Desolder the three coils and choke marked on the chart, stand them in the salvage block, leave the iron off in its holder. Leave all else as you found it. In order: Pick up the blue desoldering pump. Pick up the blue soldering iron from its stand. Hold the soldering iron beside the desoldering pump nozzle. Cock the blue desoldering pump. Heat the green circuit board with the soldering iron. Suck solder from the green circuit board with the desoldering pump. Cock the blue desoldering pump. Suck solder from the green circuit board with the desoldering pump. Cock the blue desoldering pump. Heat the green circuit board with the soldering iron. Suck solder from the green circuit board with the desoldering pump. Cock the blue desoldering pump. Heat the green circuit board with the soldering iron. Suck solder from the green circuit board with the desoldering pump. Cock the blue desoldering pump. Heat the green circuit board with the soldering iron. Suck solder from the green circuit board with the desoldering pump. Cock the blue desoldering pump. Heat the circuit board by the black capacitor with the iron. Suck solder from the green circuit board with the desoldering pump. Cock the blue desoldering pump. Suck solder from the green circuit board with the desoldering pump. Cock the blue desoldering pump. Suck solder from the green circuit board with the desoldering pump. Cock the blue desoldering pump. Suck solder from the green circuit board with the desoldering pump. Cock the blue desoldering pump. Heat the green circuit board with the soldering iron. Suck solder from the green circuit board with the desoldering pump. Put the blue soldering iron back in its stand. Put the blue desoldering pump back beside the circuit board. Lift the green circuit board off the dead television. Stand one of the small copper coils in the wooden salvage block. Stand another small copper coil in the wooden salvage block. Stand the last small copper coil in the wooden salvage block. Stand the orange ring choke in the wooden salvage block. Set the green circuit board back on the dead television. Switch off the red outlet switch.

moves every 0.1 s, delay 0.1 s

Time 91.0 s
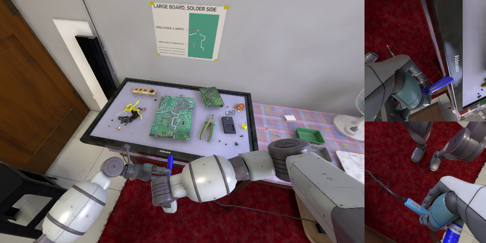C552 R488702298510575565489566426013t521542653i529575654m506576655e586612300 L479680311600500498500400499019t521461652i529421655m505423655e382638206 E500552

R500499513t505530488 L501499508
R500500516 L501499511
R501500520 L501499514t500487497
R501501522 L501499515
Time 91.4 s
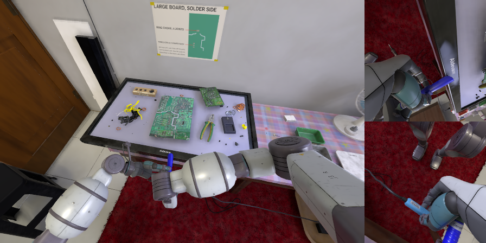C552 R488701303509574566489567427013t521542653i530575654m506576655e586611302 L479680315600500498500400499019t521461652i529420655m505423655e383639210 E500552

R501500523 L501498516
R501500522 L501498515
R501501521 L501498513
R501502520 L501499511i500511496m501508497
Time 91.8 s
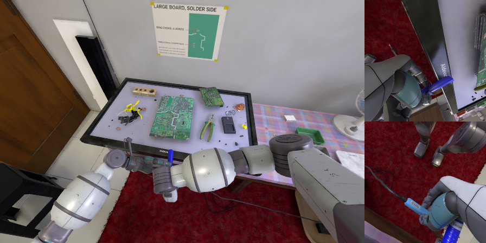C552 R488701308509573568490568428013t521542653i530575654m506576655e586609303 L480680320600500498500400499019t521460653i529420655m505422655e384640214 E500552

R501502517 L501499508
R502501514
R502501511
hold
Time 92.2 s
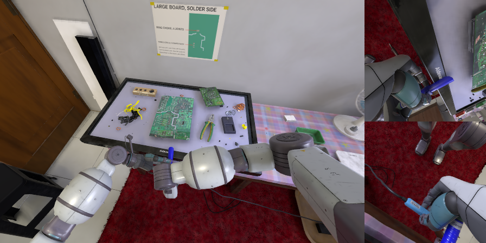C552 R488701312508572569490570429013t521542653i530575654m506576655e586609303 L480680323600500497500400499019t521460653i529420654m506422655e385640217 E500552

hold
L500500501t501491497i500509498m500507498
L500501500499500500500t500497499i500503499m500503499
Lt500501500i500499500m500499500
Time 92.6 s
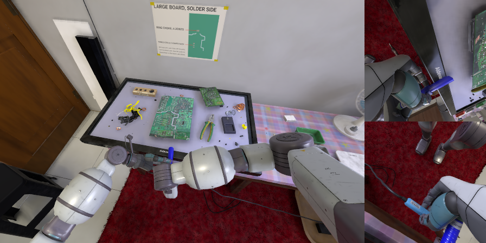C552 R488701312508571570490570429013t521542653i530575654m506576655e586609303 L480680324600500497500400499019t521460653i529419654m505422655e385640217 E500552

L499501500
Lm500499500
Lt500501500i500501500m500499500
L500502500t500502500i500499500m500498500
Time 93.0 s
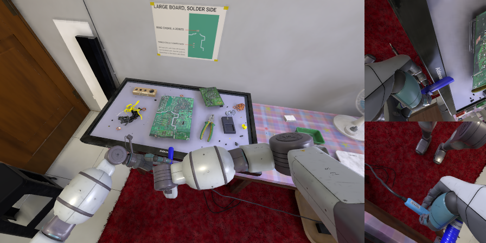C552 R488701312508571570490570429013t521542653i530575654m506576655e586609304 L479680323600500497500400499023t521462653i529416655m506420655e385640217 E500552

Lt500502500i500500499m500498500
L500501500i500500499
hold
hold
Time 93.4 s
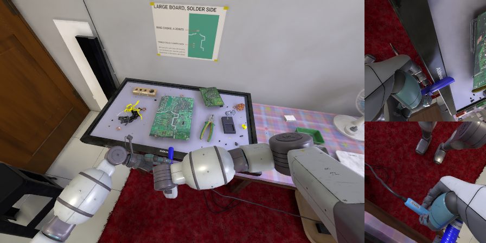C552 R488701312509571570490570429013t521542653i530575654m506576655e586609304 L479680323600500497500400499027t521464653i529415654m506418655e385640217 E500552

L500501501
hold
L500501502
hold
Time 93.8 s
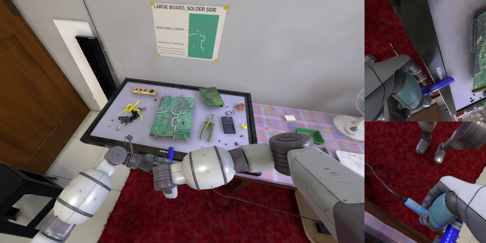C552 R488701312509571570490570429013t521542653i530575654m506576655e586609304 L479680323600500497500400499027t521464653i529415654m506418655e385640217 E500552

L500501501
hold
Lt501498500i501502500m500505499
Lt501496500i501503500m500506499
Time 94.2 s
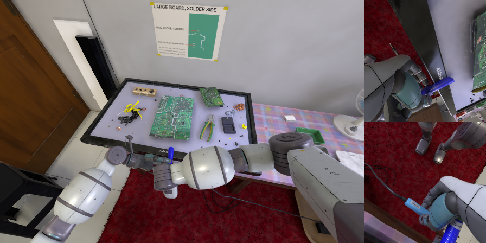C552 R488701312509571570490570429013t521542653i530575654m506576655e586609304 L479680323600500497500400499027t521464653i529415654m506418655e385640217 E500552

Lm500506500
Lt500501500i500499500m501500500
Lt500497499i500501500m500500499
hold
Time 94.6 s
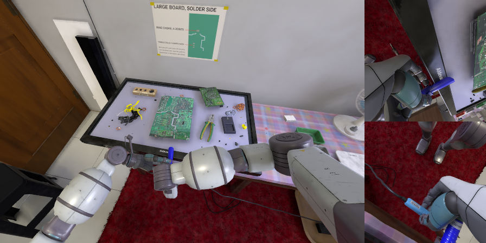C552 R488701312508571570490570429013t521542653i530575654m506576655e586609304 L479680323600500497500400499024t521463653i530416654m506422655e385640217 E500552

Lm500502499
hold
hold
R501502500 L500501500
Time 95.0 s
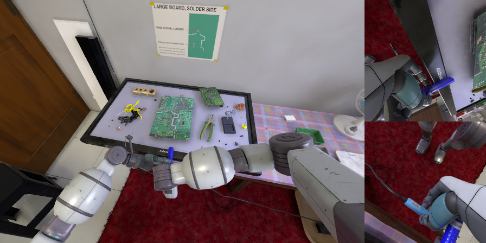C552 R488701312509571570490570429013t521542653i530575654m506576655e586609304 L479680323600500497500400499023t521462653i530416655m506422654e385640217 E500552

R501501490 L500501499
R501502481e501502498
R500501472 L500500499
R499500463 L500498499
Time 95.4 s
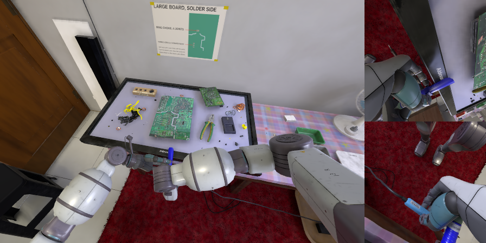C552 R488702306509574567489568427013t521542653i530575654m506576655e586610302 L479681322600500497500400500023t520462653i530417654m506422654e384640216 E500552

R500497459 L500494500t503497500m500501500
R507488462 L498483500
R514478469 L495472501
R522466484500499497500 L492466504502499500500t500497499i499503499
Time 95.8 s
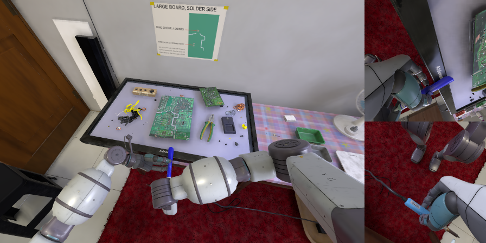C552 R489700293509575566489566426013t521542653i530575654m506576655e587613299 L479678322600500498500400500023t522462653i530416655m506422654e384640216 E500552

R527458499500497495500 L492467507504499500500
R528453510500497493500 L491470511510500500500e494497499
R529453513499497493500 L490472515516500500500
R529453513499497493500e517467515 L490474518520499500500
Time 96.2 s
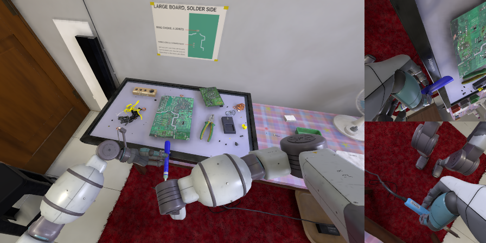C552 R500682291512574566496566425013t521542653i530575654m506576655e597603303 L475663326600501498501401490022t521462653i529417654m506422654e379637216 E500552

R530452514500497493500 L489474519521499500500
R529453515500497492500 L489474519520499500500
R527455516500497492500 L489475520520498500500
R522461523500497493500 L489476520520498500500
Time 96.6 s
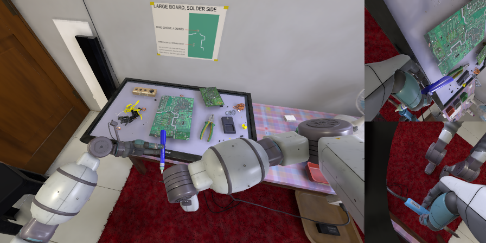C552 R512663296515574565505566425013t521542653i530575654m506576655e605589307 L471653334600502500502407462022t521462653i529417654m506422654e378636215 E500552

R516467531501498494500 L490477521521498500500
R509476541500498494500 L491479523521498500500
R503483549500498494500 L492482524520498500500
R499488554500498494500 L493486526520498500500
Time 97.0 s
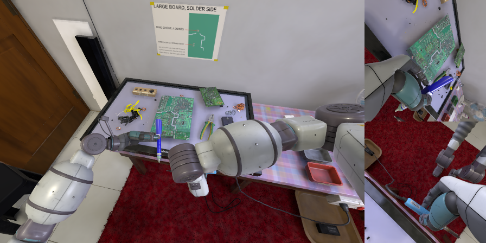C552 R518651309518573566513565425013t521542653i530575654m506576655e607578311 L467644343600503502503422437022t521462653i529417654m506422654e380638215 E500552

R497490556501498495500e489478515 L494489528520498500500
R496490557501497495500 L497493530520498500500
R496490557500497495500 L497494531521498500500
R496490556500497495500 L497495532521498500500
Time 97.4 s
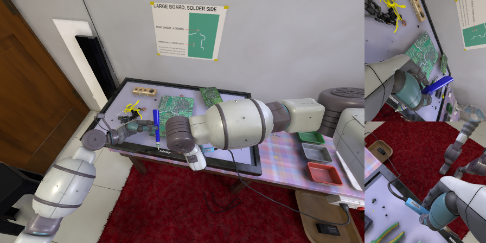C552 R517646331521571567520563425013t522542653i530575654m506575654e602570317 L465640354600502504505443418022t521462653i529417654m506422654e387641219 E500552

R496491556501497496500t503529488m500489495 L497495531520498500500
R496491556501497496500 L497495531520498500500
R496491555501497496500 L497495531520498500500
R493494551500498496500e476486513 L497495532520498500500
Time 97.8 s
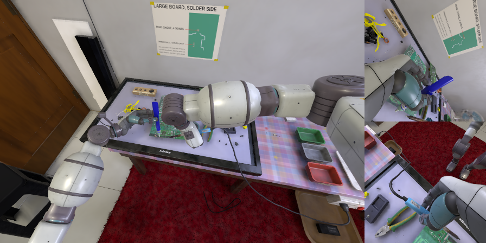C552 R516643354524570567527562426012t522542653i529575654m506575654e596565321 L463638367600501506506468405022t521462653i529417654m506422654e396645227 E500552

R489499545500498496500e473491512 L498496531520498501500
R484506535e472499510 L498499528518498501500
R480513525 L498504523515498500500
R477517518 L499511514509499500500
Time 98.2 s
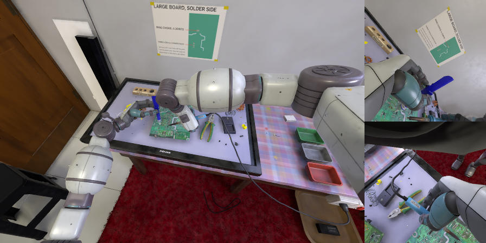C552 R511644371526570567531560426012t522542653i529575654m506575654e585564326 L463637379600501508508494401022t521462653i529417654m506422654e408649236 E500552

R477517515 L500517506504499500500
R485511508501499500500 L499513501
R493504503
L500499499
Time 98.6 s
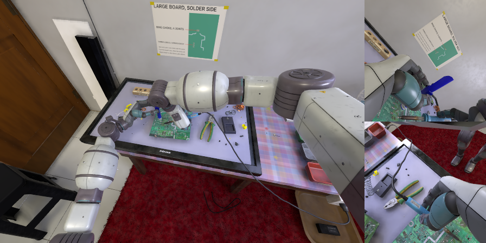C552 R504649376526569567531560426012t522542653i529575654m506575654e577567327 L462642382600500509509500400022t521462653i529417654m506422654e413649237 E500552

L501500499
hold
hold
R495501505501500499500
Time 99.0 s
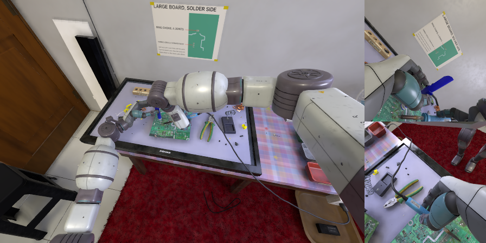C552 R504649376525569568531560427012t522542653i529575654m506575654e577567327 L462642382600500509509500400022t521462653i529417654m506422654e412650237 E500552

R491503509501501499500t501529488m501490496 L500501500501500501500
R491504508 L501502501502500502500
R495504503
R499504500 L501501501501500501500
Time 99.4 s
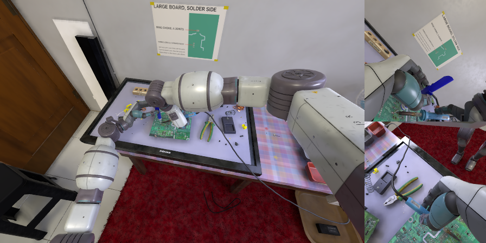C552 R501650379527568568531561427012t522542653i529575654m506575654e573568327 L463643382600501509509502400022t521462653i529417654m506422654e413650238 E500552

R500503500 L501501500501500501500
R500502500 L500501500501500501500
hold
hold
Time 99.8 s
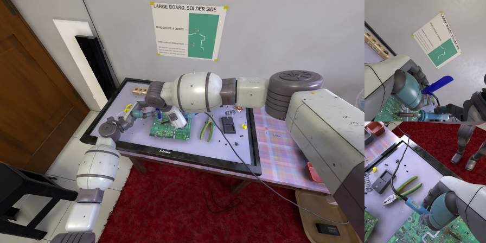C552 R501651379527568568531561427012t522542653i529575654m506575654e573569327 L463643382600502509509503400022t521462653i529417654m506422654e413650238 E500552

hold
hold
R500500500500500499500
hold
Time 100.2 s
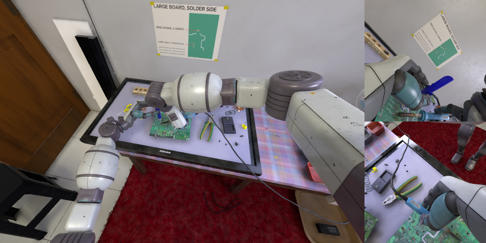C552 R501651379527568568531561427012t522542653i529575654m506575654e573569327 L463643382600503509509503400022t521462653i529417654m506422654e413650238 E500552

L500499499
hold
hold
hold
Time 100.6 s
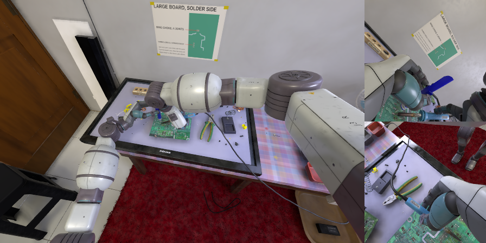C552 R501651379527568568531561427012t522542653i529575654m506575654e573569327 L463643382600503509509503400022t521462653i529417654m506422654e413650238 E500552

R500498500
R500496501
hold
R500499502
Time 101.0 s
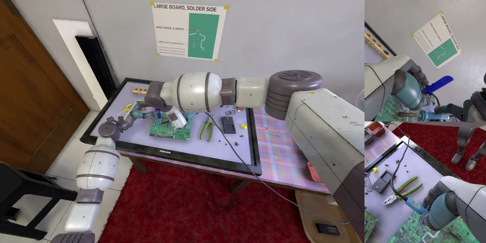C552 R501650379527568568531560427012t522542653i529575654m506575654e573568328 L463643382600503509509503400022t521462653i529417654m506422654e413650238 E500552

R500502501
R500503501
hold
hold
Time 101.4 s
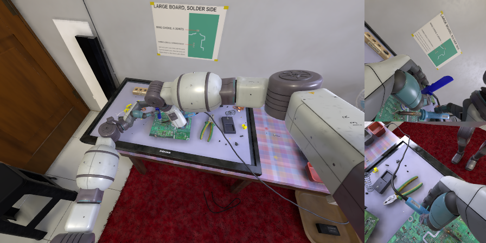C552 R501651379527568568531561427012t522542653i529575654m506575654e572569327 L463643382600503509509503400022t521462653i529417654m506422654e413650238 E500552

hold
hold
hold
Rt500529488i500480492m500491496
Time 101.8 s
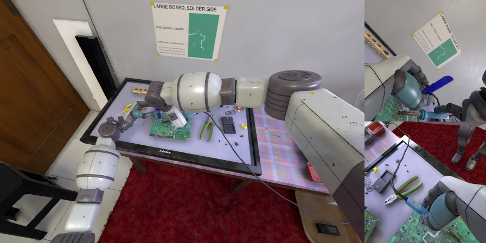C552 R501651379527568568531561427012t522542653i529575654m506575654e572569327 L463643382600503509509503400022t521462653i529417654m506422654e413650238 E500552

hold
L500501500
hold
hold
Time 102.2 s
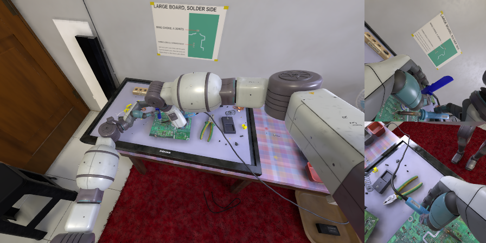C552 R501651379527568568531561427012t522542653i530575654m506575654e572569327 L463643382600503509509503400022t521462653i529417654m506422654e413650238 E500552

hold
hold
hold
hold
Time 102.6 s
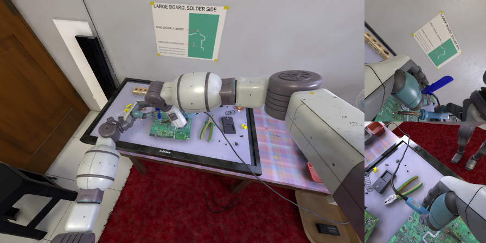C552 R501651379527568568531561427012t522542653i530575654m506575654e572569327 L463643382600502509509503400022t521462653i529417654m506422654e413650238 E500552

hold
hold
hold
hold
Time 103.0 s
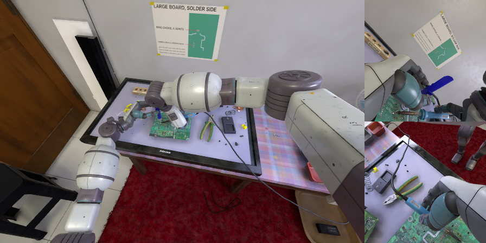C552 R501651379527568568531561427012t522542653i530575654m506575654e572569327 L463643382600502509509503400022t521462653i529417654m506422654e413650238 E500552

L500501500
hold
hold
hold
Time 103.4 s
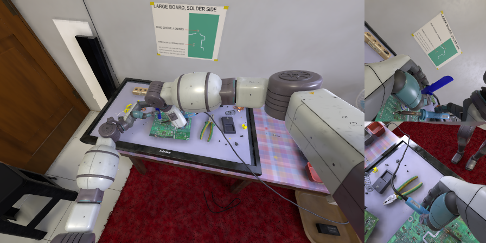C552 R501651379527568568531561427012t522542653i530575654m506575654e572569327 L463643382600502509509503400022t521462653i529417654m506422654e413650238 E500552

hold
Rt499529489
hold
hold
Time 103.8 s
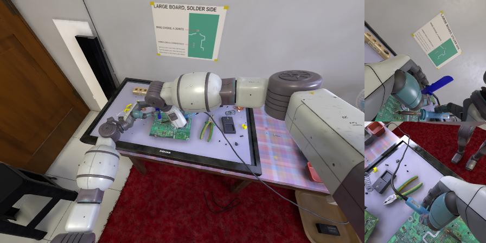C552 R501651379527568568531561427012t522542653i530575654m506575654e572569327 L463643382600502509509503400022t521462653i529417654m506422654e413650238 E500552

hold
hold
hold
hold
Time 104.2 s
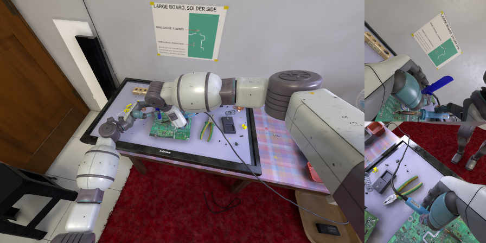C552 R501651379527568568531561427012t522542653i530575654m506575654e572569327 L463643382600502509509503400022t521462653i529417654m506422654e413650238 E500552

hold
L500501500
hold
R503499499 L500504500t499497500i501502500m500502500
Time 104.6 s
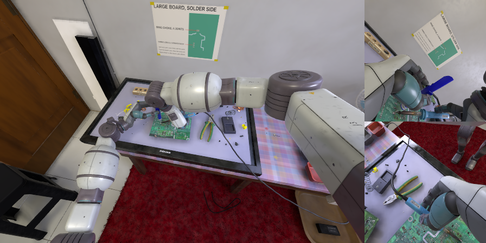C552 R501651379527568568531561427012t522542653i530575654m506575654e572569327 L463644382600503509509503400022t521462653i529417654m506422654e413650238 E500552

R506497499 L500507500
L501506500
Lt500496499i500503500
R500500500
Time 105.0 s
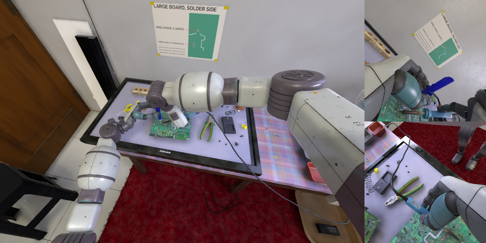C552 R502650379527568568531561427013t521542653i530575654m506575654e574568327 L463646382600502509509503400022t520462653i530417655m506422655e414650238 E500552

hold
hold
Lt501492498i500505499m500503499
Lt502487497i500508498m500505498
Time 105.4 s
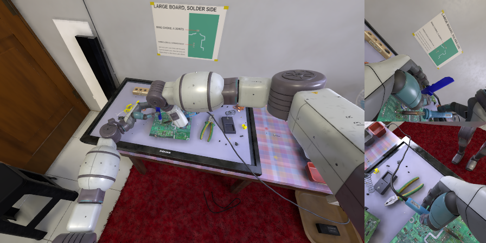C552 R503650379527568568531561427012t521542653i530575654m506575654e574568327 L463646382600502509509503400022t520462653i530417655m506422655e414650238 E500552

Lt502485496i500509498m500506498
Lt502486496i499509497m500506498
Lm500506498
Lt501487496
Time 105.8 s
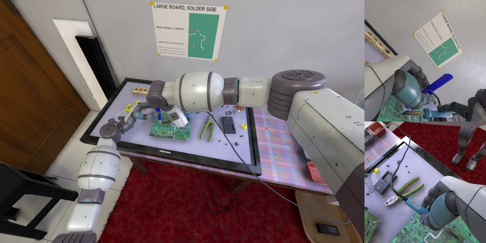C552 R503651379527568568531561427012t521542653i530575654m506575654e574568327 L463646382600503509509503400017t522459653i530419654m505424654e414650238 E500552

Li500509498
R502497499 L500496500
R505493498 L500489500
R508488497 L500483500
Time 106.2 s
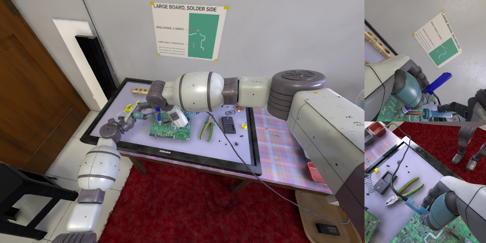C552 R503650379527568568531560427013t521542653i530575654m506575654e575568327 L463645382600502509509503400016t522458653i530419654m505425654e414650238 E500552

R509487497 L500481500
R508490498 L500485500
R504495499
L500498500
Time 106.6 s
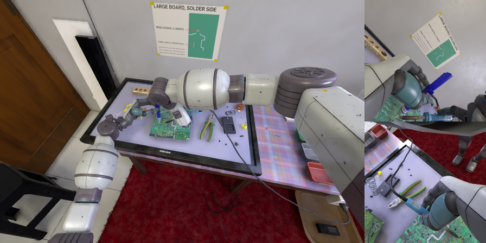C552 R506646378527568568531561427013t521542653i530575654m506575654e579566327 L463638382600503509509503400016t522458653i530419655m505425654e411649238 E500552

hold
hold
R515487489e518490498 L492495490499500500500
R528478477e536485493 L485491480497500500500
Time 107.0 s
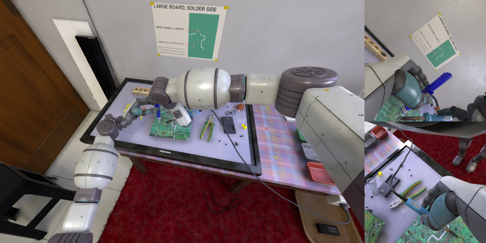C552 R506645378527568568531560427013t521542653i530575654m506575654e581565327 L463638382600502509509503400016t522458653i530419655m505425654e410649237 E500552

R528480462500501502500e542490489 L485492472491501500500
R516494452500502505500e534502487 L493497470486501499500t500488496i500510497
R507505446500503506500e527510487 L497504470483502499500
R503509444500503506500e523513487 L498505471482502499500
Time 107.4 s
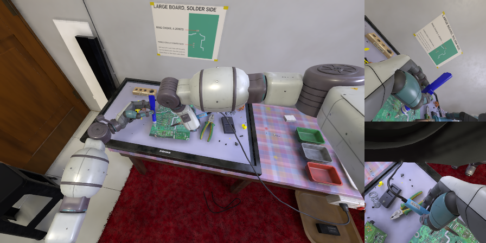C552 R515640362525569568527562427013t520542653i530574654m506576655e595564322 L458636371600503509509489401016t521459652i530419654m505425654e398646226 E500552

R501511441499503506500e519517487 L499504471482502500500
R501511440499503506500e518517487 L500503470482502500500
R501511440499504507500e517517487 L499503470482502500500
R501511441500504507500 L499504470482502499500
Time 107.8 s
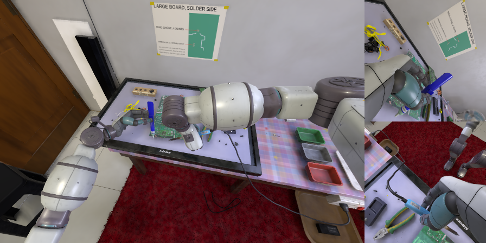C552 R516644339522571567519564426013t520542653i530574654m506576655e602570317 L458638359600504505507464407016t521459652i530419654m505425654e386641217 E500552

R501511441500503506500 L499505470482502499500
R501511441499503506500 L500504471482502500500
R501510442499503507500 L501505472482502500500
R500512443500503507500t502529488 L502508472482502500500
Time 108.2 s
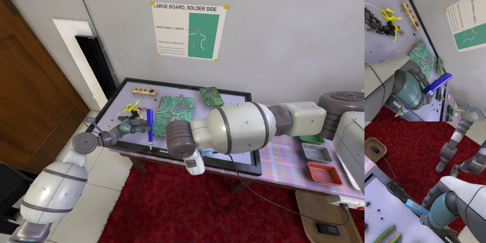C552 R516648315519573566510566425013t519542653i530574654m506576655e607578311 L457639347600505503505442419016t521459652i530419654m505425654e377635211 E500552

R495517448500503506500 L504512472482502499500
R488523455499503506500 L505514472482502499500
R479531466499503505500e484530493 L508520471482502499500
R473537472500502505500e477532494 L510523470482503500500
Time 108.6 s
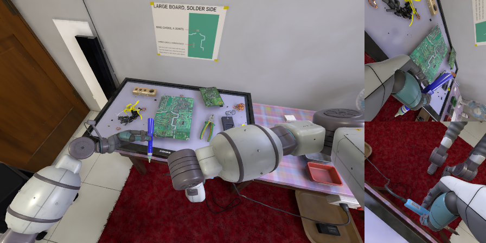C552 R513656296515574566501566425013t520542653i530574654m506576655e605590307 L459644335600503500503423436016t521459652i530419654m505425654e371631207 E500552

R468542477500502505500e473534493 L513528470482503500500
R468543478500502505500e473536490 L513529471482502500500
R467543479500502505500t503529488e473535489 L515530471481502500500
R468543479500502505500e475533487 L515530472482502500500
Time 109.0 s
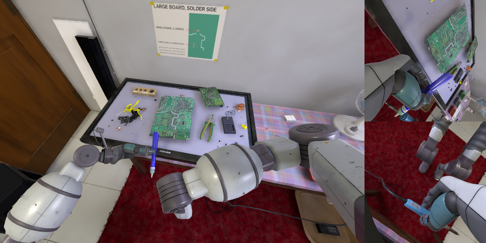C552 R500673286513574566494567426013t520542653i530574654m506576655e593604303 L464655323600502497501410457016t521459652i530419654m505425654e370630203 E500552

R472544483500501505500e478529487 L516530474483502500500
R478546488e483524487 L517530476485502500500
R485547495499500502500e488520487 L518527481489501500500
R490544501e491515489 L518524486494501500500
